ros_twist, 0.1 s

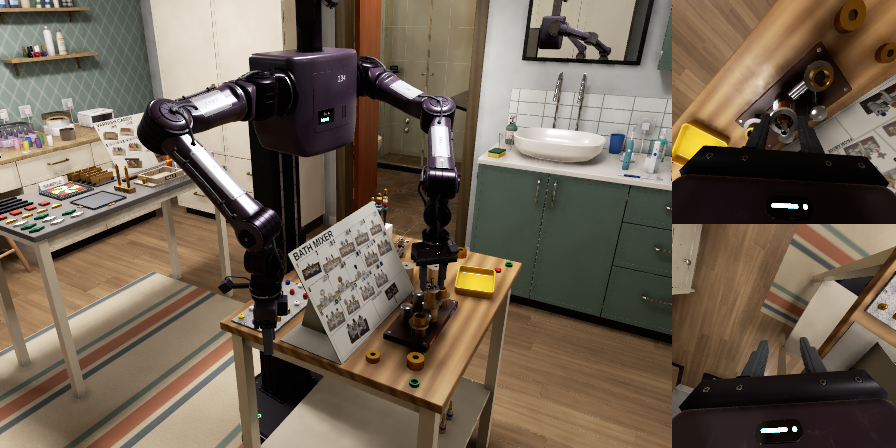R 325 -470 112, 0 0 -100, -66 75 0, 45. L 498 -39 124, 0 0 -100, -62 -78 0, 39. Base. Camera 1047 -1119 814, -58 71 -40, 78 63 -1

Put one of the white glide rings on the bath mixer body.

right_twist: {linear: {x: 0.000, y: 0.000, z: 0.000}, angular: {x: 0.00, y: 0.00, z: 0.00}}
right_gripper: {position: 0.045}
left_twist: {linear: {x: -0.004, y: 0.002, z: -0.026}, angular: {x: 0.00, y: 0.00, z: 0.00}}
left_gripper: {position: 0.035}
cmd_vel: {linear: {x: 0.000, y: 0.000}, angular: {z: 0.00}}
